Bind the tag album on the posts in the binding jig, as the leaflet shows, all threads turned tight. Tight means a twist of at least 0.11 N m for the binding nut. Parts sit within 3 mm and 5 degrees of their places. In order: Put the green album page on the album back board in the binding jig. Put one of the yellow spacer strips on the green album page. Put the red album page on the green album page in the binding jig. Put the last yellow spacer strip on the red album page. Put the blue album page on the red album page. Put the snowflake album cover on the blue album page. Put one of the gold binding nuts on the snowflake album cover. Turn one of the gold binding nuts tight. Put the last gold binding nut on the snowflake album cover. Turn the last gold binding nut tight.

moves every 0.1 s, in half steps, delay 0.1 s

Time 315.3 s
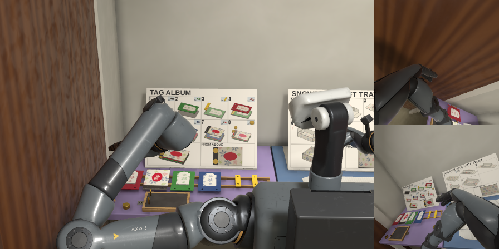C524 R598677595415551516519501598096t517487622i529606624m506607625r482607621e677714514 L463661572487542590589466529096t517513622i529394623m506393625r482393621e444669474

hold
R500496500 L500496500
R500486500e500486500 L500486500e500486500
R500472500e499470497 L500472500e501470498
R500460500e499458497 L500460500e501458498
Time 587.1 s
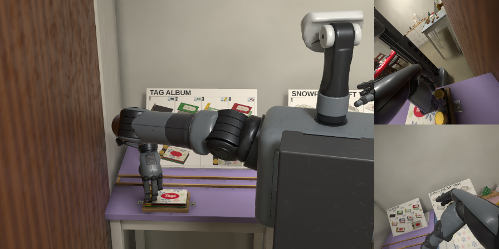C524 R626642607421551533539501592096t517487622i529606623m506607625r482607621e687680512 L467733620497600500465499594030t517476623i526430625m506430624r487460567e466647569

hold
L500500500
Lt500498500i500503500m500502500
L498500499500504500500t500492500i499509500m500508500
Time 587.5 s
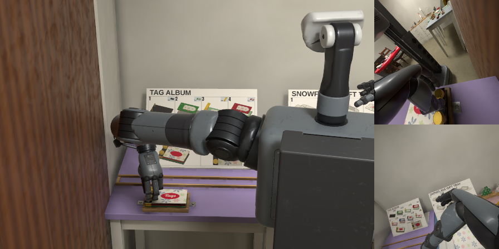C524 R626642607420551533539501592096t517487622i529606623m506607625r482607621e687680512 L467733620497600500463499593029t517476623i526430625m506430624r487460567e466647569

L498500499500508500500t500494500i499507500m500506500
L500500500500516500500t500496499i500502499m500501499r500500499
L502500501500528500500t500493498i500502499m500501499r500500497
L502500501500552500500t501490497i500503498m500503498
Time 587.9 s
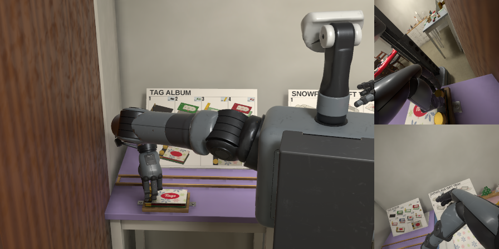C524 R626642607421551533539501592096t517487622i529606623m506607625r482607621e687680512 L467733620498600500475499597020t517471623i525435624m506434624r487460566e466646570

L502502501498576499500i500504499r500500497
L503502502497594501500t500492498i500505499m500504499r500500497
L504502501497606501500m500504499r500500497
L504502501499610502500r500500497
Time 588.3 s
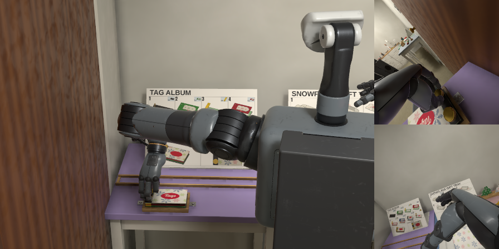C524 R626642607421551533539501592096t517487622i529606623m506607625r482607621e687680512 L467733621499600500540500592017t518469622i525435624m506435624r487460562e466641571

L503502499499612502500r500500497
L503502499497610501500
L503502499497612501500r500499497
L501502498498610499500
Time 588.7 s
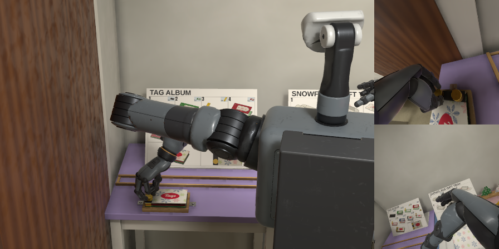C524 R626642607420551533539501592096t517487622i529606623m506607625r482607621e687680512 L468733621499600500595501532017t517469623i525436624m506435624r487460559e462633566

L501502498498612499500
L499502497500610500500
L499504497500610500500r500499499
L498504496501608498500
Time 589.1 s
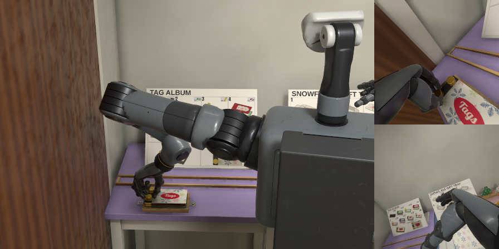C524 R626642607420551533539501592096t517487622i529606623m506607625r482607621e687680512 L468733621500600499588500452017t517469623i525436624m506435624r487459557e458622555

L498504496501606498500
L498502496501586498500
L497502498501560498500
L497504498500532500500
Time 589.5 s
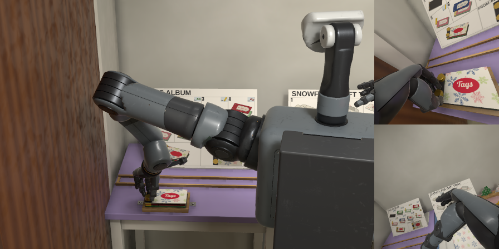C524 R626642607420551533539501592096t517487622i529606623m506607625r482607621e687680512 L468733620500600499540499409017t517469623i525436624m506435624r487458556e457614548

hold
hold
L497502501499482497500t500495499i500503499r500499500
L497500501499464497500t500498500i500501500m500501500r500499500
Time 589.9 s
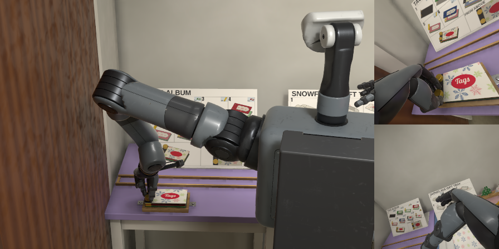C524 R626642607420551533539501592096t517487622i529606623m506607625r482607621e687680512 L468733620500600499540499408017t517469623i525436624m506435624r486458556e457614548

L499498502500440500500t500501500i500499500m500499500r500501500
L499498502499420502500t500501500i500499500r500501500
L498498503500402500500t500502500i500498500m500498500
L499498504500392500500t500502500i500498500m500497500e509548550
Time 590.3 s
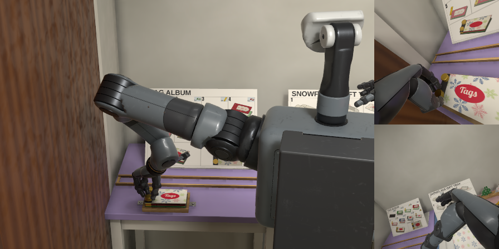C524 R626642607421551533539501592096t517487622i529606623m506607625r482607621e687680512 L468733620501600499582499443021t517471623i525434625m506434624r487458556e457619553

L502498504499388502500t500503500i500497500m500498500
L501498506499388502500t500502500i500498500
L501500503499390502500t500503500i500498500m500499500r500501504
L499498502502388501500r500502506
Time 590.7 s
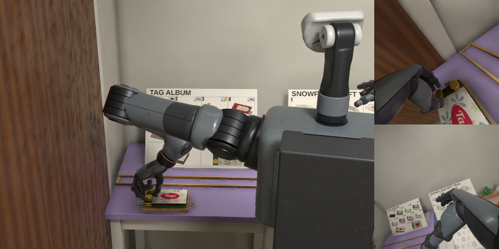C524 R626642608421551533539501592096t517487622i529606623m506607625r482607621e687680512 L468732621500600500598500521026t517473623i525431625m506431624r487458557e461631564

L499498502502388501500t500503501i500499500r500501508
L499500502500388500500i500499500
L498502499500390500500r500500504
L497502498501390498500
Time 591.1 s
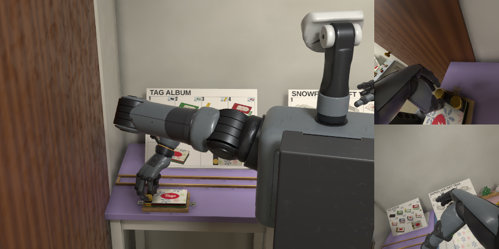C524 R626642607421551533539501592096t517487622i529606623m506607625r482607621e687680512 L467732621498600500550501587030t517476624i526430625m506431624r487460565e465640570

L497500498503392499500r500500502
L497502498503394499500
L497502498503414499500
L497502498503438499500
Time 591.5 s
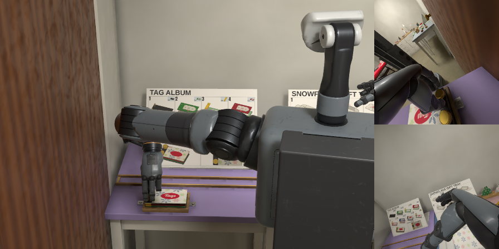C524 R626642607421551533539501592096t517487622i529606623m506607625r482607621e687680512 L467733620497600500477500597030t517477624i526430625m506431624r487460567e466646570

L498500499500468500500
L498500499500490500500
hold
hold
L500500500500504500500t500496500i500503500m500502501
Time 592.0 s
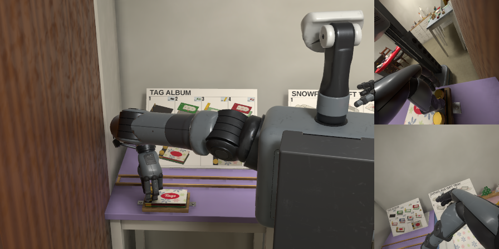C524 R626642607420551533539501592096t517487622i529606623m506607625r482607621e687680512 L467733620497600500463499593030t517477624i526430625m506431624r487460567e466647569

L500502500500508500500t500490500i499508500m500507501
L502502501500518500500t500496499i499507500m500506500
L502500501500530500500t500494499i500503500m500502499r500500499
L503500502500552500500t501491497i500503499m500503498r500500497
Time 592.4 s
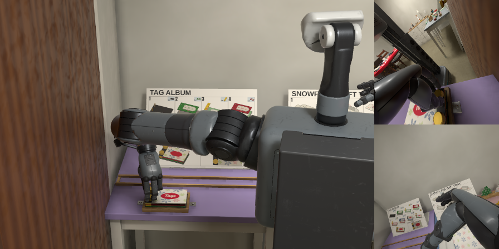C524 R626642607421551533539501592096t517487622i529606623m506607625r482607621e687680512 L467733620498600500472499596020t517471624i525436625m506435625r487460567e466646570

L503502502497574501500t501487496i500504498m500503498
L503500502497594501500t501489497r500500497
L504500501497606501500i500506498m500505498r500500497
L503500499497610501500t500491498r500500497
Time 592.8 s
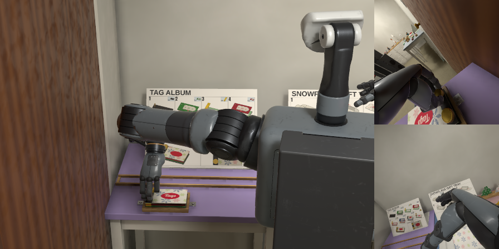C524 R626643608421551533539501592096t517487622i529606623m506607625r482607621e687680512 L467733621498600500530500595017t517468623i525435624m506435624r487460563e466642571

L503500499497612501500r500500497
L503502499500612500500r500500497
L503502499500610500500
L501500498498610499500r500499497
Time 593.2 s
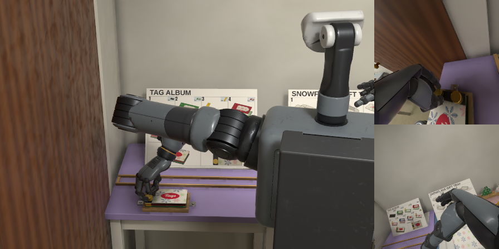C524 R626642607420551533539501592096t517487622i529606623m506607625r482607621e687680512 L468733621499600500591501542017t517468623i525435624m506435624r487459560e462633565

L501502498498610499500
L499502497500610500500
L499502497500610500500
L498502496500610500500m500505499r500499499
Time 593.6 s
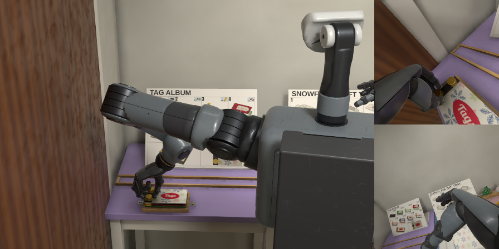C524 R626642607420551533539501592096t517487622i529606623m506607625r482607621e687680512 L468733621500600499592500461017t517469623i525436624m506435624r487459557e458622555

L498502496501606498500
L498502496501586498500
L498502496501560498500
L497502498501532498500
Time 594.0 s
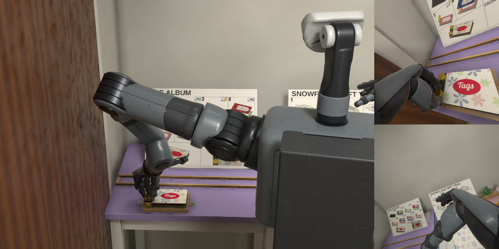C524 R626642607420551533539501592096t517487622i529606623m506607625r482607621e687680512 L468733620500600499544499410017t517468623i525436624m506435624r486458556e457614548

hold
hold
L499500502498482499500t500493498i500504499m500504499
L499498502498464499500t500498500i500501500m500501500
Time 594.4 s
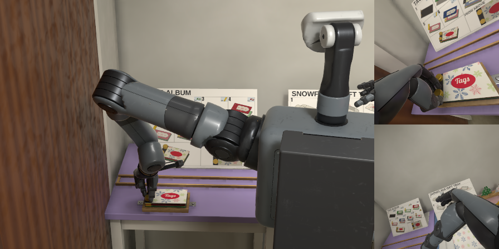C524 R626642607420551533539501592096t517487622i529606623m506607625r482607621e687680512 L468733620501600499537499407017t517469623i525435624m506435624r486458556e457614548

L501498503500442500500t500501500i500499500m500499500
L501498503499422502500i500499500m500499500
L499496504499404502500t501502500i500498500m500498500
L499496504501394503500t501502500i500498500m500498500e509546550
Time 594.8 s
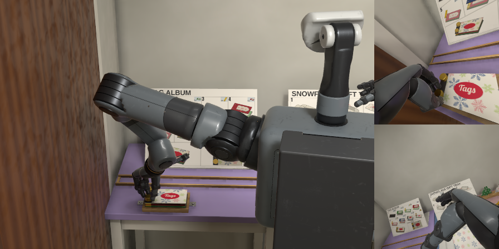C524 R626642607421551533539501592096t517487622i529606623m506607625r482607621e687680512 L468733620501600499576498435021t516470623i525434624m506433625r486458556e457620553

L501498503501390503500t500503500i500496500m500497500
L501498506500388500500t500503500i500498500r500500501
L501500503500388500500t500504500r500501505
L501498503500388500500
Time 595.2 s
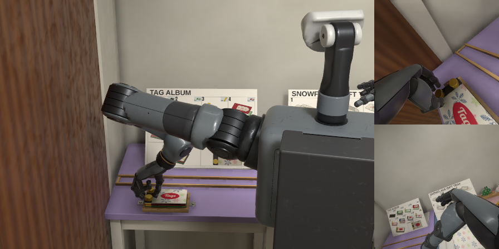C524 R626642607421551533539501592096t517487622i529606623m506607625r482607621e687679512 L468732621500600500599500511027t517474623i526431624m506430625r486458557e461631564

L499498502500390500500i500499500r500501505
L499500502500390500500t500501500r500501505
L498500499500390500500r500501505
L497502498502390501500
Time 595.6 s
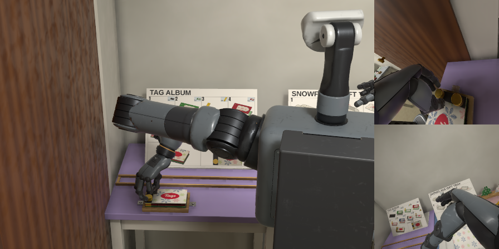C524 R626642607421551533539501592096t517487622i529606623m506607625r482607621e687679511 L468732621499600500559501581029t517476623i526430624m506430625r487459564e465640570

L497502498502390501500r500500502
L497502498503396499500
L497502498503416499500
L497502498503438499500
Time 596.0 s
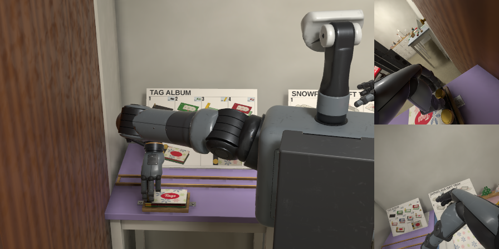C524 R626642607421551533539501592096t517487622i529606623m506607625r482607621e687679512 L467733620497600500483500599030t517476623i526430624m506430625r487460566e466646570

L500500500501468498500
hold
L500500500500500500500
hold
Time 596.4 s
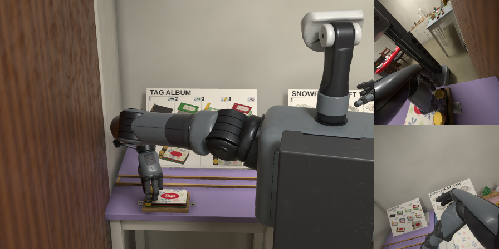C524 R626642607421551533539501592096t517487622i529606623m506607625r482607621e687679512 L467733620498600500463499593030t517476623i526430624m506430625r487460566e466647569

Lt500498500i500502500m500503500
L500500500502504501500t500492500i499508500m500509500
L500500500500508500500t500494500i499507500m500506500
L500500500500516500500t500495499i500502500m500502499
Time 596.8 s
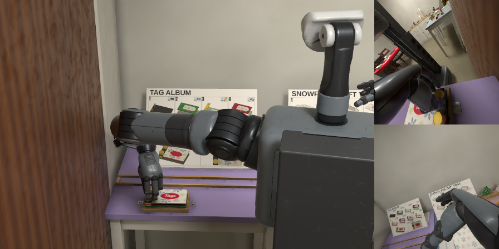C524 R626642607421551533539501592096t517487622i529606623m506607625r482607621e687679512 L467733620497600500466499594020t517471624i525435625m506436625r487460566e466647569

L502502501500528500500t501493498i500501499m500502498r500500497
L502502501500552500500t501491498i500502499m500503498
L502502501497576501500t500495499i500502499m500503499
L503500502497594501500t500494499i500504499m500504499r500500497
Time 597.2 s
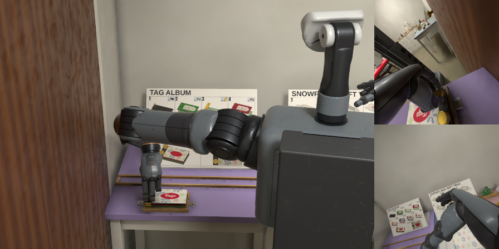C524 R626642607421551533539501592096t517487622i529606623m506607625r482607621e687679512 L467733621498600500502500600018t518469623i525435624m506435624r487460564e467645571

L504502501497604501500t499493498
L503502499497610501500t500492498i500505499m500505499r500500497
L503502499497610501500r500500497
L503502499500612500500m500505498
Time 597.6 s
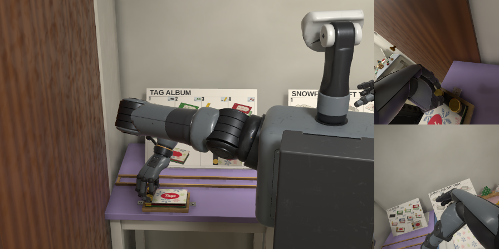C524 R626642607420551533539501592096t517487622i529606623m506607625r482607621e687679512 L467733621499600500573501568017t518469623i525435624m506436625r487459560e464638569

L503502499500612500500r500499497
L501502498498610499500t499492498
L501502498498608499500
L501502498500610500500r500499499
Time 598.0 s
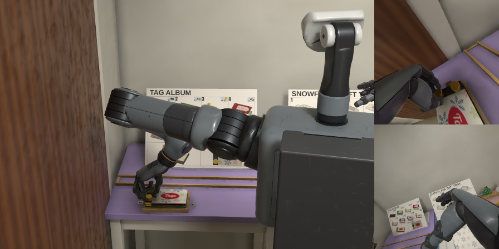C524 R626642607420551533539501592096t517487622i529606623m506607625r482607621e687679512 L468733621500600499600500491017t517469623i525435624m506436624r487459558e459628561

L499502497500610500500
L498502496500610500500
L498504496501606498500
L498504496501584498500
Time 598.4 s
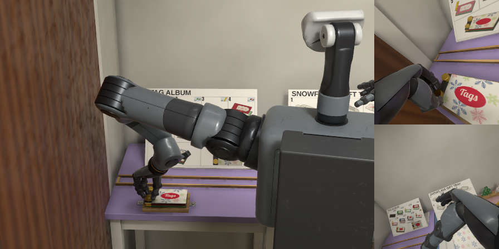C524 R626642607420551533539501592096t517487622i529606623m506607625r482607621e687679512 L468733620500600499562499421017t516469623i525436624m506435624r487458557e457617551

L498502496501560498500
L498502499501532498500
hold
hold
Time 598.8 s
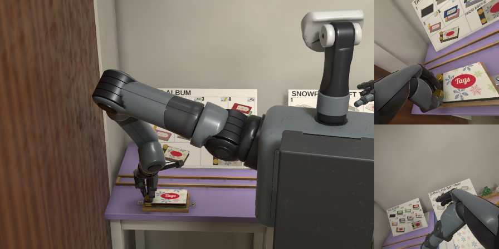C524 R626642607420551533539501592096t517487622i529606623m506607625r482607621e687679511 L468733620500600499536499407017t516469623i525435624m506435624r487458557e457614548

hold
L499500502498482499500t501495499i500502499m500503499
L499498502498464499500t500499500i500501500m500501500
L499498502500440500500t500501500i500499500m500499500
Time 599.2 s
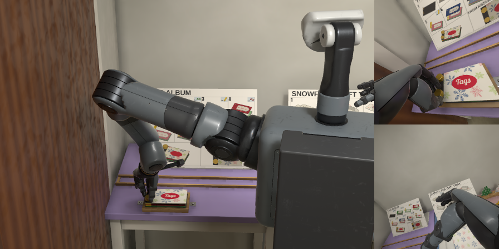C524 R626642607421551533539501592096t517487622i529606623m506607625r482607621e687679511 L468733620501600498547498412018t516469623i525435624m506435624r487458557e457614549

L501498503500420500500t500502500i500498500m500498500
L499498504499404502500t500502500i500498500m500498500
L499498504499392502500t500503500i500497500m500497500e509550550
L501498503499388502500i500498500
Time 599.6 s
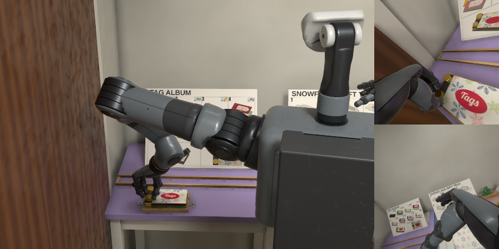C524 R626642607421551533539501592096t517487622i529606623m506607625r482607621e687679512 L468733620501600499592499460023t516472623i525433624m506432625r487458557e458622556

L501496506501388503500t500504500i500498500r500501504
L501498503501388503500m500499500r500502506
L499500502500388500500i500499500r500502507
L499500502500388500500r500501506
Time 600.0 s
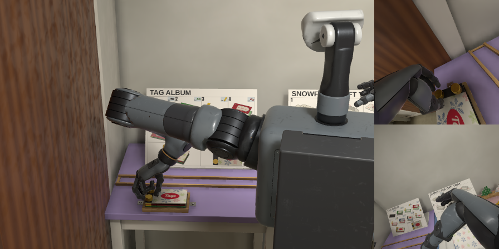C524 R626642607421551533539501592096t517487622i529606623m506607625r482607621e687679512 L468732621499600500591501541029t516475623i526431624m506430625r487460562e462634566

L498500499500390500500t501501500e524538536
L498500499500390500500
L497500501503390499500r500500501
L497502498503390499500
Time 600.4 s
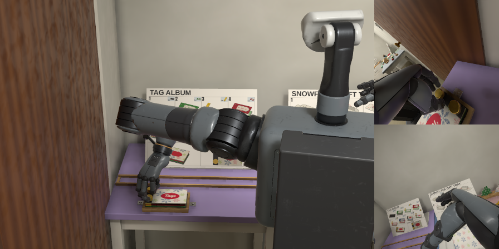C524 R626643608421551533539501592096t517487622i529606623m506607625r482607621e687679512 L467732621498600500531501595030t517476623i526430624m506430625r487460566e466641571

L497500498503394499500
L497502498503414499500
L497502498501440498500
L498502499500468500500
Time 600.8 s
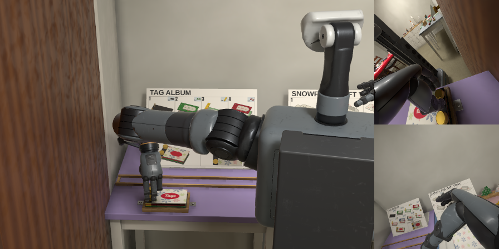C524 R626642607421551533539501592096t517487622i529606623m506607625r482607621e687680512 L467733620498600500467499595030t517476623i526430624m506430625r487460566e466646570

L500500500
hold
hold
L498500499501504498500t500498500i500502500m500503500
